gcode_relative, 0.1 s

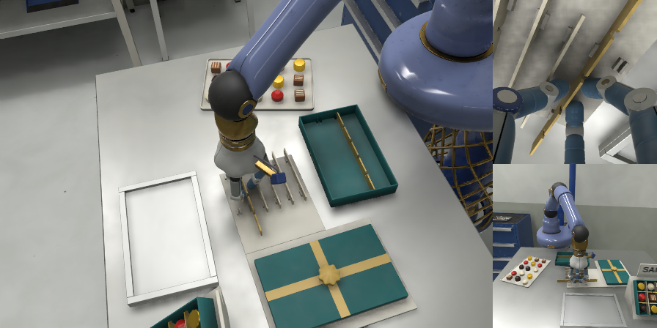R 573 275 924, 0 0 -100, 98 18 0, 14, tips 0 -15 146, 13 7 146, -13 7 146. Camera 581 743 1657, -2 -58 -82, -99 12 -6

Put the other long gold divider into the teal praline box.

G91 G1 X0.0 Y0.0 Z0.0 A0.0 B0.0 C0.0 S12.3
M100 (thumb) 0.0 2.0 0.0
M100 (index) -1.4 -1.1 0.0
M100 (middle) 2.1 -1.0 0.0
